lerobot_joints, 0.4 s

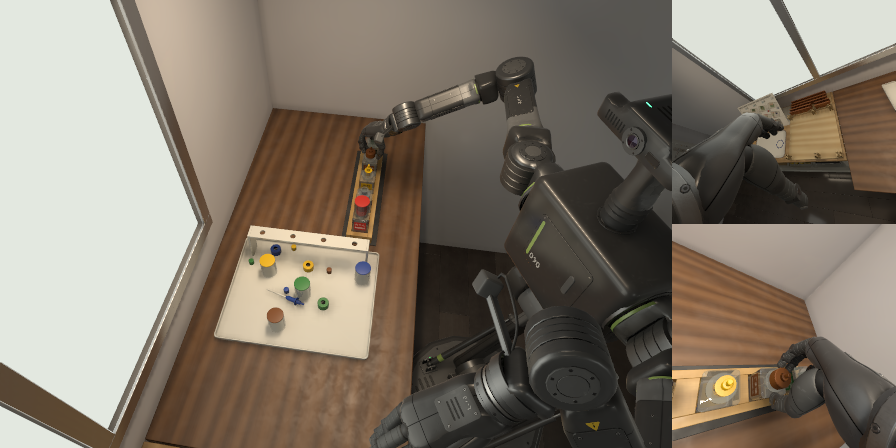R joints 86 119 -111 105 48 -45 67, 194 -686 123, -1 0 -100, 52 -86 0, 38, tips 15 20 124, 24 73 126, 6 73 126, -10 40 65, -22 39 59. L joints 109 40 -55 88 74 -112 41, 476 234 561, 0 1 -100, -100 0 0, 96, tips 15 12 123, 21 -106 124, 4 -106 125, -13 -107 122, -28 -104 102. Torso joints 360. Base. Camera 618 339 1154, -17 -59 -79, -96 28 0
{"right_j1.pos": 86.2, "right_j2.pos": 119.4, "right_j3.pos": -110.8, "right_j4.pos": 105.0, "right_j5.pos": 48.0, "right_j6.pos": -45.0, "right_j7.pos": 66.9, "right_grip.pos": 40, "right_thumb_x.pos": 15.0, "right_thumb_y.pos": 19.8, "right_thumb_z.pos": 124.2, "right_index_x.pos": 23.9, "right_index_y.pos": 73.1, "right_index_z.pos": 125.7, "right_middle_x.pos": 6.4, "right_middle_y.pos": 72.9, "right_middle_z.pos": 125.6, "right_ring_x.pos": -9.6, "right_ring_y.pos": 40.1, "right_ring_z.pos": 65.4, "right_little_x.pos": -21.5, "right_little_y.pos": 39.5, "right_little_z.pos": 59.2, "left_j1.pos": 108.6, "left_j2.pos": 39.8, "left_j3.pos": -54.8, "left_j4.pos": 88.1, "left_j5.pos": 73.8, "left_j6.pos": -112.0, "left_j7.pos": 40.6, "left_grip.pos": 100, "left_thumb_x.pos": 15.0, "left_thumb_y.pos": 12.0, "left_thumb_z.pos": 123.1, "left_index_x.pos": 21.1, "left_index_y.pos": -105.7, "left_index_z.pos": 124.2, "left_middle_x.pos": 4.0, "left_middle_y.pos": -106.2, "left_middle_z.pos": 125.3, "left_ring_x.pos": -12.5, "left_ring_y.pos": -106.9, "left_ring_z.pos": 121.5, "left_little_x.pos": -28.1, "left_little_y.pos": -104.4, "left_little_z.pos": 102.2, "t1.pos": 359.6, "forward.pos": 0.0, "left.pos": 0.0, "turn_left.pos": 0.0}

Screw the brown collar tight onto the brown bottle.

{"right_j1.pos": 77.4, "right_j2.pos": 120.6, "right_j3.pos": -106.8, "right_j4.pos": 100.1, "right_j5.pos": 70.2, "right_j6.pos": -27.1, "right_j7.pos": 33.0, "right_grip.pos": 13, "right_thumb_x.pos": 15.0, "right_thumb_y.pos": 25.1, "right_thumb_z.pos": 124.2, "right_index_x.pos": 24.0, "right_index_y.pos": 62.8, "right_index_z.pos": 125.8, "right_middle_x.pos": 6.4, "right_middle_y.pos": 63.9, "right_middle_z.pos": 125.6, "right_ring_x.pos": -9.6, "right_ring_y.pos": 40.1, "right_ring_z.pos": 65.1, "right_little_x.pos": -21.3, "right_little_y.pos": 39.4, "right_little_z.pos": 58.7, "left_j1.pos": 109.3, "left_j2.pos": 39.4, "left_j3.pos": -54.7, "left_j4.pos": 87.3, "left_j5.pos": 73.8, "left_j6.pos": -112.3, "left_j7.pos": 40.2, "left_grip.pos": 100, "left_thumb_x.pos": 15.0, "left_thumb_y.pos": 12.0, "left_thumb_z.pos": 123.1, "left_index_x.pos": 21.1, "left_index_y.pos": -105.7, "left_index_z.pos": 124.2, "left_middle_x.pos": 4.0, "left_middle_y.pos": -106.2, "left_middle_z.pos": 125.3, "left_ring_x.pos": -12.5, "left_ring_y.pos": -106.9, "left_ring_z.pos": 121.5, "left_little_x.pos": -28.1, "left_little_y.pos": -104.4, "left_little_z.pos": 102.2, "t1.pos": 354.9, "forward.pos": -0.2, "left.pos": 0.0, "turn_left.pos": 0.0}
